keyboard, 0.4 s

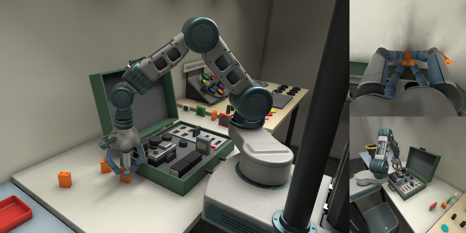R -148 511 764, 0 100 0, -28 0 96, 30, tips 0 -24 158, 25 0 158, 0 25 158, -25 0 158. Base. Camera 563, 1 38 93, 100 -4 0

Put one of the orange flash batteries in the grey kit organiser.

> r15 w1 x16 thumb 0 3 -2 index -3 0 -2 middle 0 -3 -3 ring 4 0 -2
